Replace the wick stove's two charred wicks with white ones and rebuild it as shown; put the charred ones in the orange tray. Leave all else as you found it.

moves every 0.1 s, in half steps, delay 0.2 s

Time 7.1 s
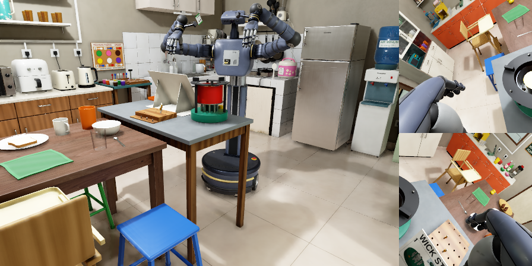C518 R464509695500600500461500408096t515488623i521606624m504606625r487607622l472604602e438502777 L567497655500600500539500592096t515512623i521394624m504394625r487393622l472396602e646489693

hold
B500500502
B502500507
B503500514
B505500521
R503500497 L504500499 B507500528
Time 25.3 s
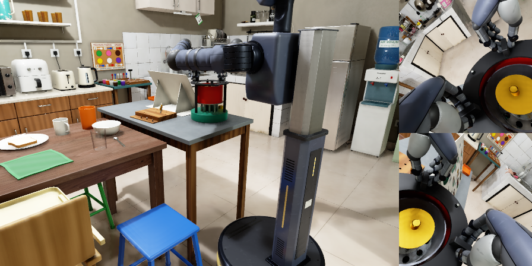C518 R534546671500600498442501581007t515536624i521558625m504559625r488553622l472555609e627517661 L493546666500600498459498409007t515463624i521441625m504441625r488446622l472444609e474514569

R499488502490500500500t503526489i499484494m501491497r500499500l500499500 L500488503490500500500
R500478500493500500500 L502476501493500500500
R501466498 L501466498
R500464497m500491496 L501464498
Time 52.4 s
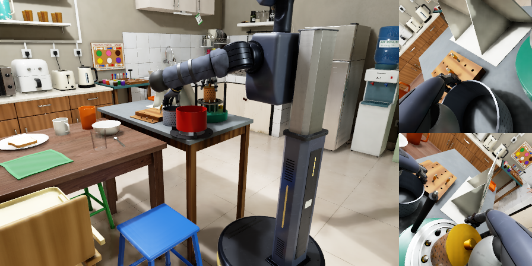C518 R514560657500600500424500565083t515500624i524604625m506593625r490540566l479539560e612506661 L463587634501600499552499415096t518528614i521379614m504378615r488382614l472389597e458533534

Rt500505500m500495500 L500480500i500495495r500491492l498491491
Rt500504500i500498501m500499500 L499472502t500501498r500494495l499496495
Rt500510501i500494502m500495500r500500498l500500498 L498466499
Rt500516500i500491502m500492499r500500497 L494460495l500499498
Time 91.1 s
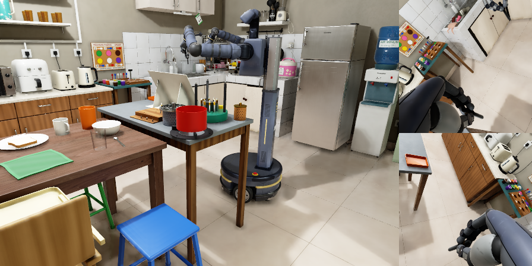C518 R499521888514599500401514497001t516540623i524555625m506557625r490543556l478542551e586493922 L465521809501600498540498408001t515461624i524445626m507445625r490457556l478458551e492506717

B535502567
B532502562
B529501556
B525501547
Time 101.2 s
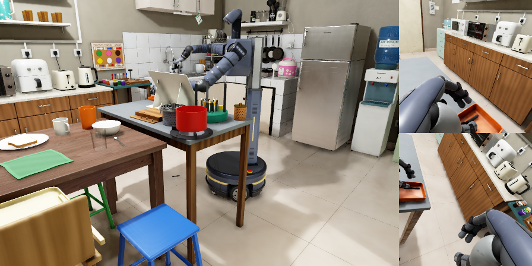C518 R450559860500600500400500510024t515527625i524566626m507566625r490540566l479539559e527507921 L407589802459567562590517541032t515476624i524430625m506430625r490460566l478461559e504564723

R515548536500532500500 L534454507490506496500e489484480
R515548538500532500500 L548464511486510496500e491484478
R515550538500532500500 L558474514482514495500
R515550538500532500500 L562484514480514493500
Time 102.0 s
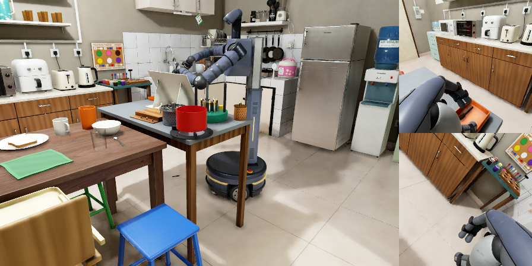C518 R457581876500600500417500556024t515527625i524566626m507566625r490540566l479539559e530513922 L426576806472581552595518524032t515476624i524430625m506430625r490460566l478461559e502560716

R515550536500532500500 L558526514480512493500e500502500
R515550536500532500500 L558528514482514493500e502504502
R515548536500532500500 L558528514482514493500e502504504
R515548538500532500500 L558528514482512495500e502504508
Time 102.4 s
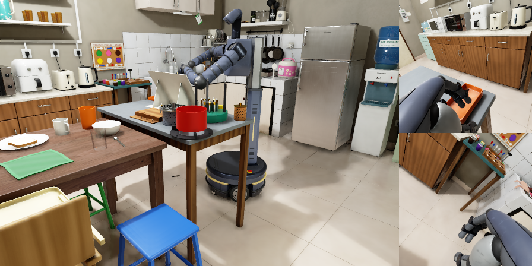C518 R460592885500600500434500575024t515527625i524566626m507566625r490540566l479539559e529516921 L440582808480589541598516512032t515476624i524430625m506430625r490460566l478461559e502560716

R515548538500532500500 L560528514482512495500
R515548536500532500500 L560528514480512493500
R515550536500532500500 L560528516480514493500
R515550536500532500500 L558528516482514493500
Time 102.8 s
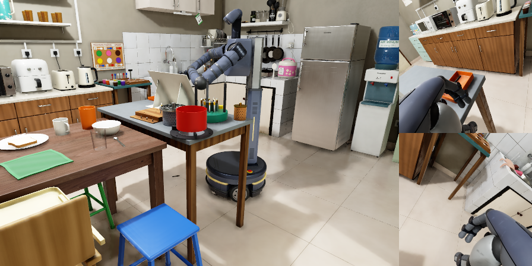C518 R464603893500600500454500589024t515527625i524566626m507566625r490540566l479539559e528519920 L453588811487595530599514501032t515476624i524430625m506430625r490460566l478461559e502561719

R515548536500532500500 L558530514482512493500e499504518
R513548538500532500500 L560530514482512493500e497502522
R515548538500532500500 L558528514482512493500
R515548538500532500500 L558526514482512493500
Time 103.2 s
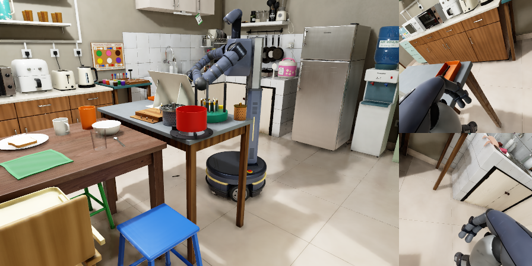C518 R467614902499600500478500597024t515527625i524566626m507566625r490540566l479539559e526524919 L467595813494598517599508489032t515476624i524430625m506430625r490460566l478461559e502562723

R515548536500532500500 L550524511484510496500
R515548536500532500500 L542520509486510498500
R513546534500530500500 L530514507490508498500
R511542530500528500500 L520510505494504498500
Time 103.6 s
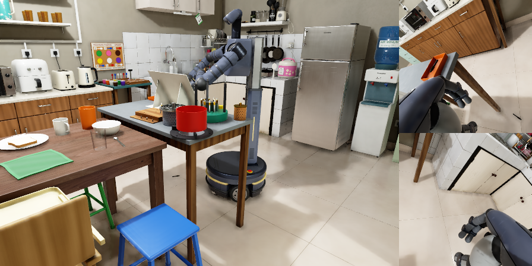C518 R470625910499600500503500600024t515527625i524566626m507566625r490540566l479539559e524528917 L479601816498600505598503480032t515476624i524430625m506430625r490460566l478461559e503564728

R509532524502522500500 L510506502496502498500
R508520516502514498500 L504502500
R504508508500506500500
R502502502
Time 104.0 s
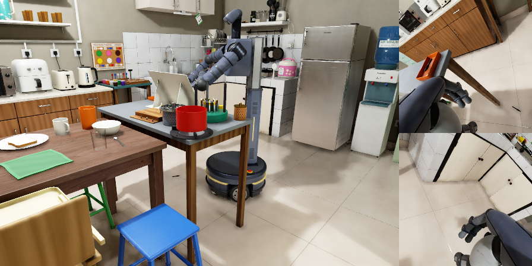C518 R472633917500600500521500598024t515527625i524566626m507566625r490540566l479539559e522532914 L482603816500600500597500477032t515476624i524430625m506430625r490460566l478461559e504565730

hold
hold
B498500503
B494500513
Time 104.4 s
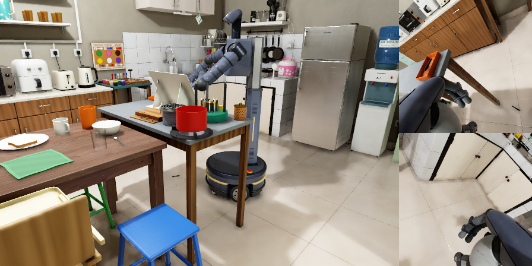C518 R473634917499600500523500597024t515527625i524566626m507566625r490540566l479539559e523532914 L483603816500600500597500477032t515476624i524430625m506430625r490460566l478461559e504565730

B487500528
R500498496 L502498496 B480499542
B474499554
R500496496 B470498562
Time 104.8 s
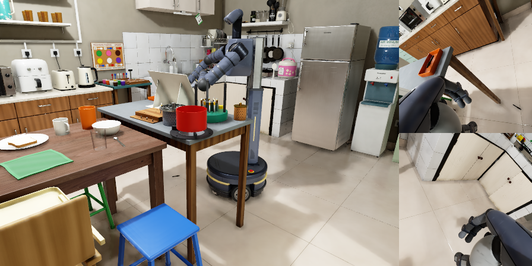C518 R469634911500600500517500598024t515527625i524566626m507566625r490540566l479539559e518533910 L485603811500600500598500483032t515476624i524430625m506430625r490460566l478461559e514565724

B467498568
B466498571
B466498571
R500500500 B467498569
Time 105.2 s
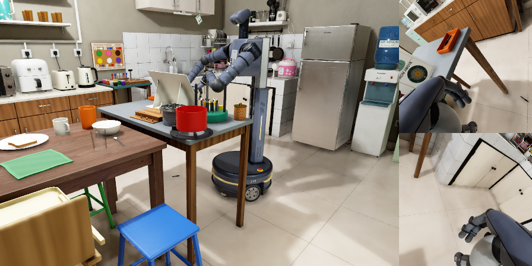C518 R460634885499600500495500600024t515527625i524566626m507566625r490540566l479539559e509533896 L498603791500600500600500505032t515476624i524430625m506430625r490460566l478461559e543565714

B469498563
B473498554
B479499543
R499502502 B485499529
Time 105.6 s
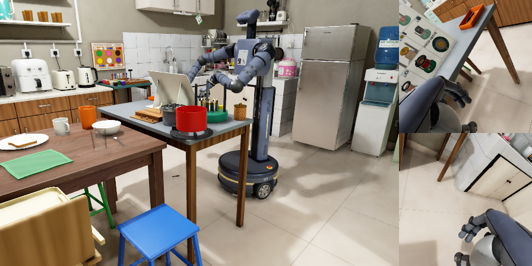C518 R458634863499600500477500597024t515527625i524566626m507566625r490540566l479539559e503533881 L512603777499600500597501523032t515476624i524430625m506430625r490460566l478461559e573565709

B492499516
R500502504 L496500502
hold
hold
